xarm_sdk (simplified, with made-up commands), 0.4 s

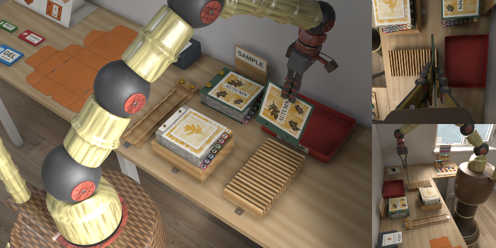R 681 -188 1053, -9 14 -99, 100 -1 -9, 3. Base. Camera -253 -620 2075, 49 45 -75, 61 -79 -8
arm.set_servo_cartesian([681.3, -188.1, 1052.6, -174.9, -8.0, 88.6])
arm.set_gripper_position(21)
base.move(0.0, 0.0, 0.0)

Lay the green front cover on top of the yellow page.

arm.set_servo_cartesian([673.0, -168.5, 1096.6, -169.4, -17.6, 81.8])
arm.set_gripper_position(0)
